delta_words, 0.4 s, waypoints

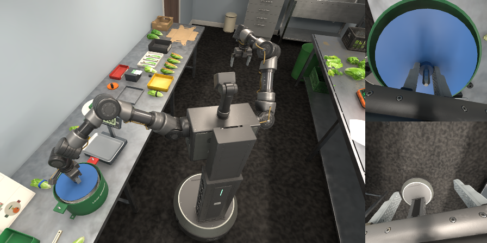R 426 784 1313, 0 100 0, 99 0 16, 110. L -525 974 499, -1 100 0, -83 -1 55, 27. Base. Camera 1146, 1 73 68, 100 -2 0

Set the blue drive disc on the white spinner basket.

R left 1 L right 2 down 5 near 1 tipaway 0 close 27 B500500500
